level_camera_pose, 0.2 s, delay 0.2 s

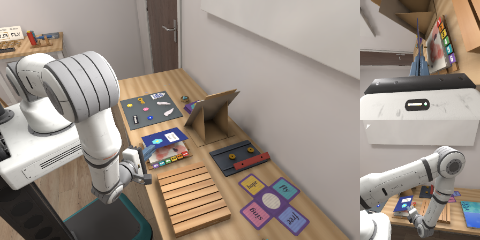R -115 582 560, 47 18 87, 11 96 -27, 2. Base. Camera 669, -1 62 78, 100 2 0
R471646390547518587511596473002 B500500500

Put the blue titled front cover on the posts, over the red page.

R471649390547518586512596473000
